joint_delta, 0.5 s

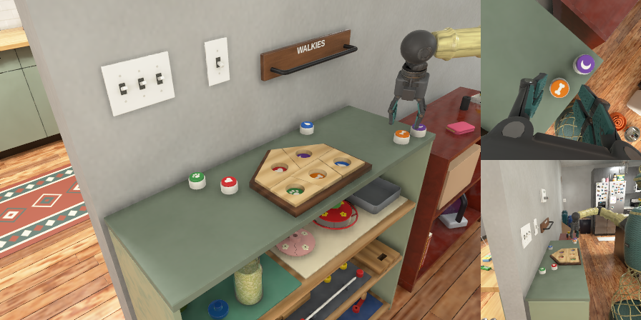R joints 141 78 45 128 -89 -95 -59, 547 -452 83, 5 -20 -98, -97 -24 0, 59. Torso joints 573. Base. Camera 200 622 582, 60 -60 -52, -73 -68 -5

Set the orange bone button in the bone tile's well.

R496504494498487505494500 B500500500
